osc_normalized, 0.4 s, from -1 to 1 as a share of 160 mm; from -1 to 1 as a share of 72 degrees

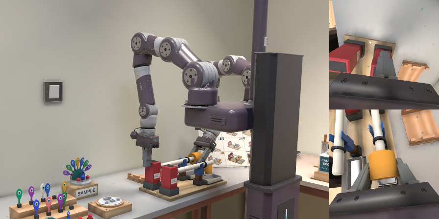R 318 -105 91, 0 69 -72, 100 -1 0, 57. L 316 208 124, 0 2 -100, 100 0 0, 0. Base. Camera -815 1224 509, 71 -70 -10, -70 -71 2

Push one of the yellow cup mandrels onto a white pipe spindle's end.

[0.004, 0.168, 0.004, 0.000, 0.000, 0.000, 0.00, 0.001, 0.002, -0.001, 0.000, 0.000, 0.000, 1.00, 0.000, 0.000, 0.000]
